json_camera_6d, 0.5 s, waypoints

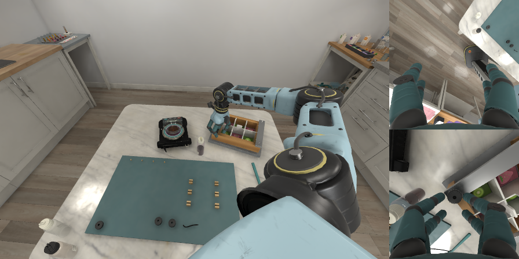R 116 7 773, 0 70 71, 83 -39 39, 31, tips 19 -24 131, 19 24 131, -19 23 131, -19 -23 131. L -480 202 49, 0 70 71, 85 -38 37, 112, tips 19 66 131, 19 -66 131, -19 -66 131, -19 66 131. Base. Head -43 46. Camera 652, 0 -70 -71
{"right": {"position": [0.116, 0.007, 0.773], "rotation": [-0.553, -0.596, 0.582, 0.833, -0.394, 0.387], "gripper": 0.031, "thumb": [0.019, -0.024, 0.131], "index": [0.019, 0.024, 0.131], "middle": [-0.019, 0.023, 0.131], "ring": [-0.019, -0.023, 0.131]}, "left": {"position": [-0.480, 0.202, 0.049], "rotation": [-0.530, -0.607, 0.592, 0.848, -0.377, 0.373], "gripper": 0.112, "thumb": [0.019, 0.066, 0.131], "index": [0.019, -0.066, 0.131], "middle": [-0.019, -0.066, 0.131], "ring": [-0.019, 0.066, 0.131]}, "base": [0.000, 0.000, 0.000], "head": [-0.750, 0.795]}

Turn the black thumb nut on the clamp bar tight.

{"right": {"position": [0.125, -0.005, 0.786], "rotation": [-0.988, 0.107, -0.107, -0.151, -0.704, 0.694], "gripper": 0.031, "thumb": [0.019, -0.024, 0.131], "index": [0.019, 0.023, 0.131], "middle": [-0.019, 0.023, 0.131], "ring": [-0.019, -0.023, 0.131]}, "left": {"position": [-0.480, 0.202, 0.049], "rotation": [-0.530, -0.607, 0.592, 0.848, -0.377, 0.373], "gripper": 0.112, "thumb": [0.019, 0.066, 0.131], "index": [0.019, -0.066, 0.131], "middle": [-0.019, -0.066, 0.131], "ring": [-0.019, 0.066, 0.131]}, "base": [0.000, 0.000, 0.000], "head": [-0.750, 0.794]}
